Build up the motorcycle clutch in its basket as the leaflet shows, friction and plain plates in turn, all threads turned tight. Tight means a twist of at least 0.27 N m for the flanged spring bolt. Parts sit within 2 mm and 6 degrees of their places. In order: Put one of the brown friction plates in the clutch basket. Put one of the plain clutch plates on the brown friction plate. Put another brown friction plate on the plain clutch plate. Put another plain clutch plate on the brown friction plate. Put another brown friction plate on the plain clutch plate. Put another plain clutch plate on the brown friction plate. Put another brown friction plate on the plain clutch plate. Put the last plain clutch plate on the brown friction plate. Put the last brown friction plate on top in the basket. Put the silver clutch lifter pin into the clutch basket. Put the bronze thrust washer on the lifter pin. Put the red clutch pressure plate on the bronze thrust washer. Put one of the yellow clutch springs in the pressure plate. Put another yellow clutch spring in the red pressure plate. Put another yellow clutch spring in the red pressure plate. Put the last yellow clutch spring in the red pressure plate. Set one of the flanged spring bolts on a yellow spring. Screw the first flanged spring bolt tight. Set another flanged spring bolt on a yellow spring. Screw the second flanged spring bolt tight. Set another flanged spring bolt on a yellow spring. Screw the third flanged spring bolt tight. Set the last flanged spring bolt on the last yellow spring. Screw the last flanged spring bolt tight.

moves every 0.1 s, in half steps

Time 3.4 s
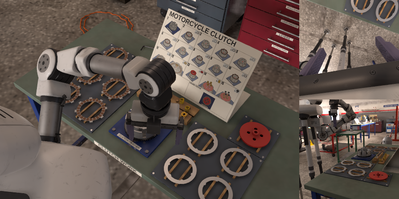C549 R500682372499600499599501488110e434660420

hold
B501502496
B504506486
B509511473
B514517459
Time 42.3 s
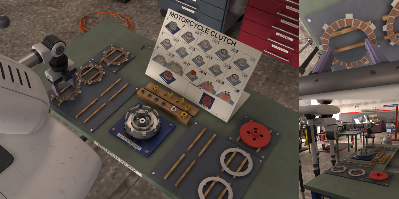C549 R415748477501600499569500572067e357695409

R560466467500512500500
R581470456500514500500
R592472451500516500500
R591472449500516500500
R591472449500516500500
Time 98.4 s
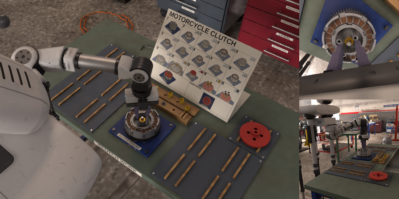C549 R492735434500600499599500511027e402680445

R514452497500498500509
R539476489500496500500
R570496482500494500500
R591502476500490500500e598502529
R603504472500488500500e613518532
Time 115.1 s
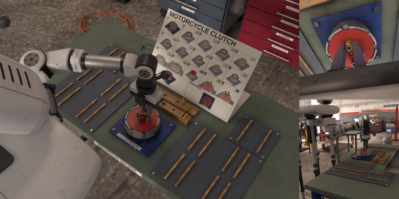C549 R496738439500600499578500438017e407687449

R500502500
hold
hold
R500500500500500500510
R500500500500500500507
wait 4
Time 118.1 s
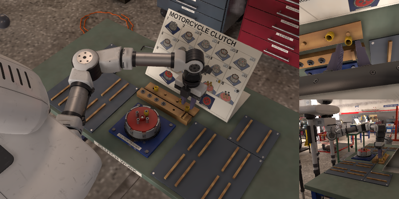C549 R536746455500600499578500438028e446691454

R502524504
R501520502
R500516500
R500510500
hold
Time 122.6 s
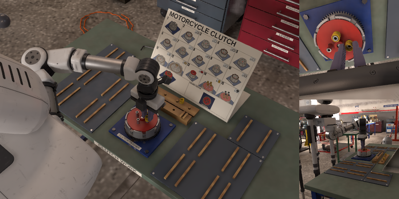C549 R496735431500600499578500438017e408684449

R500514500
R500510500
R500506500
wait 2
R500502500500500500510
R500502500500500500507
hold
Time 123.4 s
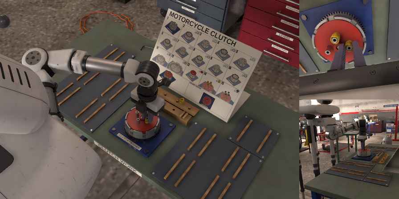C549 R496738431500600499578500438017e408685449

hold
hold
hold
R500488500
R500468500
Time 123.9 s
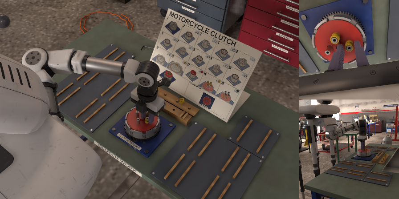C549 R496737431500600499578500438024e408685449

R506454508500500500504
R517452525
R533466548
R552484572
R567506583
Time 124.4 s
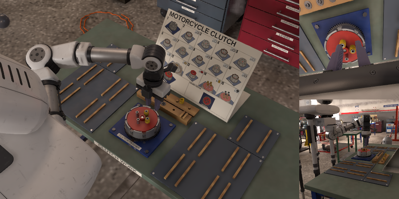C549 R503727440500600499578500438028e415681450

R577524580
R582536573
R585544569
R579550563
R571554556
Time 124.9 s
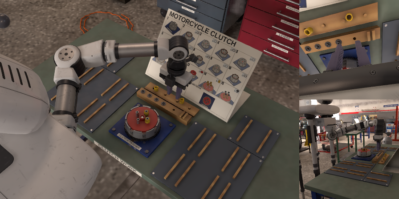C549 R524736459500600498578499438028e435687454

R554552540
R531544520
R511530508
R501514502
hold
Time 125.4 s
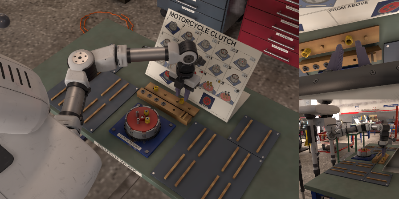C549 R531746465500600499578499438028e442692455

hold
R504510503
R505520504
R504524503
R503522501
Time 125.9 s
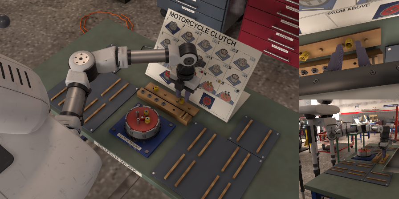C549 R532749466500600499578499438028e443694455

R500516500
R500510500
hold
R500502500
R500500500500500500472
hold
R500500500
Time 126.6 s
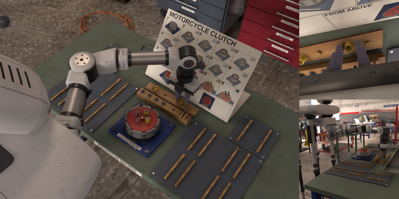C549 R532751466500600499578499438028e443695455

hold
hold
hold
hold
R500496500
R500488500
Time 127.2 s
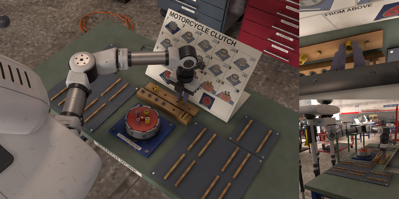C549 R532751465500600499578499438017e443695455

R500478500
R499468498
R488454490
R471444479
R452434464
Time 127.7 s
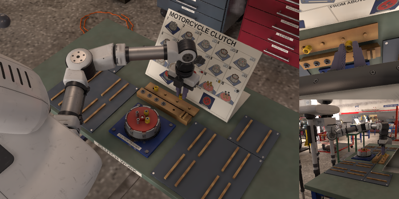C549 R530741463500600499578499438017e440690454

R435432452
R421442446
R413458443
R407482444
R404500448e406492478
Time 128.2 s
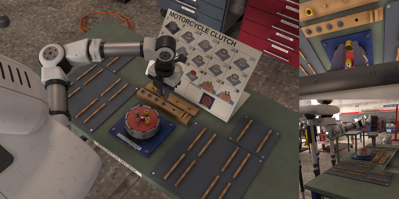C549 R509729450500600500578500438017e420683451

R411508453e412500477
R423508459
R438508467
R451506474
R464504482
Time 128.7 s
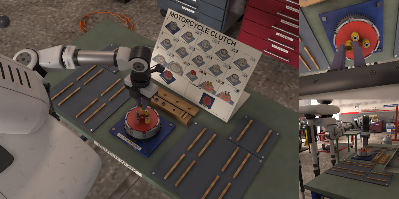C549 R490731440500600499578500438017e401684446

R477502489
R490502494
hold
R500500500
hold
hold
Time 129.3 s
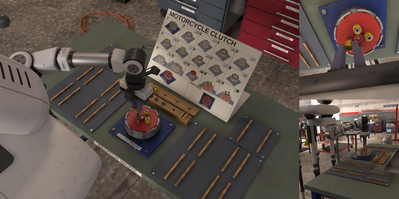C549 R487731438500600499578500438017e398684445

R500504500
R500506500
R501508502
R501508502
R500510500
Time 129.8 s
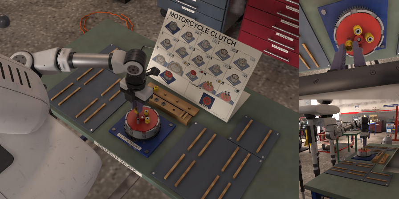C549 R487733438500600499578500438017e398685445

R500512500
R500514500
R500518500
R500516500
R500514500
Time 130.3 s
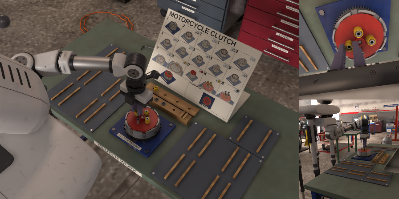C549 R487736438500600499578500438017e398687445

R500508500
R500506500
hold
hold
R500502500500500500510
R500502500500500500507
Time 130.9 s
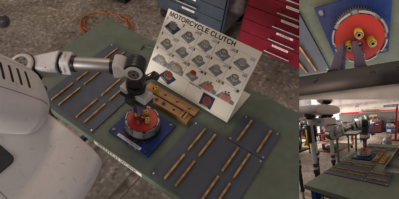C549 R487738438500600499578500438017e398687445

hold
hold
R500496500
R500478500
R501460502500500500504
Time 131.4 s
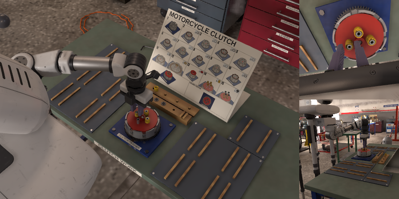C549 R487735438500600499578500438024e398687445

R513456516
R525464536
R542480564
R550498585
R549516596
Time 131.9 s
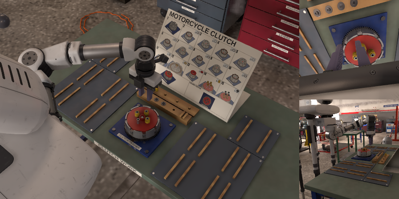C549 R496729453500600499578499438028e406684448

R541530598
R533538600
R528542598
R525548588
R520550575
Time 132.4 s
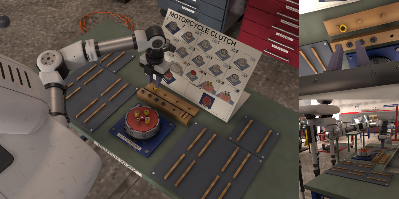C549 R504740477500600498578499438028e418691453

R513546547
R506536521
R501522506
hold
R500500500500500500500
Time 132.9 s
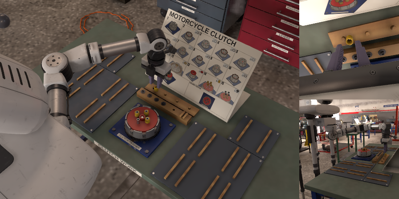C549 R506746482500600499578499438028e420695454

hold
R502502499
R504510500
R507520501
R505524502
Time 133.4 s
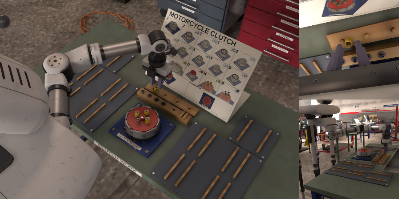C549 R507748482500600499578499438028e421695454

R501522502
R498516501
R500510500
hold
hold
R500500500500500500472
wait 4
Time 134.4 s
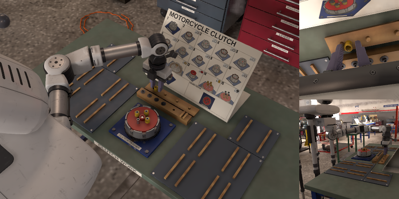C549 R507751482500600499578499438028e421697454

hold
hold
hold
hold
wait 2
R500496500
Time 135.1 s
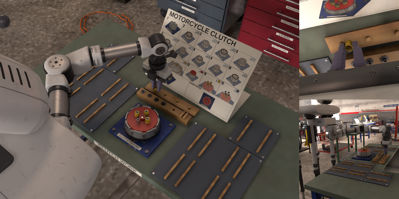C549 R507751482500600499578499438017e421697454

R500488500
R500478500
R499468498
R496458488
R491450473
